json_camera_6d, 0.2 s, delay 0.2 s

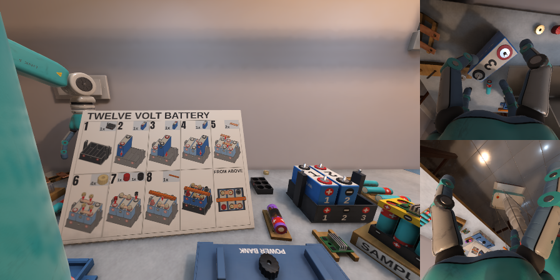R 456 40 -167, 0 97 24, -99 4 -15, 126, tips 0 -75 122, 96 0 108, 0 74 123, -98 0 106. L -410 36 488, 0 97 24, 63 -19 75, 122, tips 0 68 123, 35 0 124, 0 -68 123, -35 0 124. Base. Head 46 14. Camera 281, 0 -97 -25
{"right": {"position": [0.456, 0.040, -0.167], "rotation": [0.157, 0.241, -0.958, -0.988, 0.036, -0.153], "gripper": 0.126, "thumb": [0.000, -0.075, 0.122], "index": [0.096, 0.000, 0.108], "middle": [0.000, 0.074, 0.123], "ring": [-0.098, 0.000, 0.106]}, "left": {"position": [-0.410, 0.036, 0.488], "rotation": [-0.776, -0.152, 0.612, 0.631, -0.187, 0.753], "gripper": 0.122, "thumb": [0.000, 0.068, 0.123], "index": [0.035, 0.000, 0.124], "middle": [0.000, -0.068, 0.123], "ring": [-0.035, 0.000, 0.124]}, "base": [0.000, 0.000, 0.000], "head": [0.800, 0.249]}

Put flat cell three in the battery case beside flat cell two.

{"right": {"position": [0.456, 0.040, -0.167], "rotation": [0.157, 0.241, -0.958, -0.988, 0.036, -0.153], "gripper": 0.126, "thumb": [0.000, -0.075, 0.122], "index": [0.098, 0.000, 0.106], "middle": [0.000, 0.076, 0.122], "ring": [-0.098, 0.000, 0.106]}, "left": {"position": [-0.411, 0.068, 0.496], "rotation": [-0.776, -0.157, 0.611, 0.631, -0.194, 0.751], "gripper": 0.122, "thumb": [0.000, 0.068, 0.123], "index": [0.035, 0.000, 0.123], "middle": [0.000, -0.068, 0.123], "ring": [-0.035, 0.000, 0.123]}, "base": [0.000, 0.000, 0.000], "head": [0.800, 0.249]}
